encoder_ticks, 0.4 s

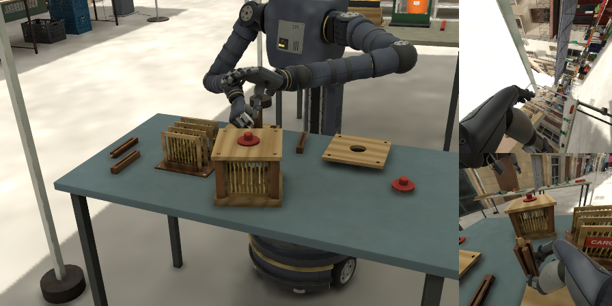R joints 23 27 -52 120 35 -53 60, 402 72 83, -21 68 -70, 95 31 1, 21, tips 15 28 125, 24 63 126, 7 63 125, -10 42 59, -22 41 53. L joints 84 62 -91 101 -26 -33 78, 712 300 333, 90 20 -40, -44 52 -73, 96, tips 15 12 123, 21 -106 124, 4 -106 125, -13 -107 122, -28 -104 102. Torso joints 692. Base. Camera 1598 1164 783, -62 -65 -44, -70 71 -5
2307,2356,1456,3415,2449,1448,2734,21,15,28,125,24,63,126,7,63,125,-10,42,59,-22,41,53,3007,2756,1009,3199,1748,1678,2938,96,15,12,123,21,-106,124,4,-106,125,-13,-107,122,-28,-104,102,692,0,0,2048

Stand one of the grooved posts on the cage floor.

2300,2357,1452,3404,2446,1462,2728,5,15,33,123,23,61,125,7,60,124,-10,42,58,-21,41,53,3007,2756,1009,3199,1748,1678,2938,96,15,12,123,21,-106,124,4,-106,125,-13,-107,122,-28,-104,102,692,0,0,2048
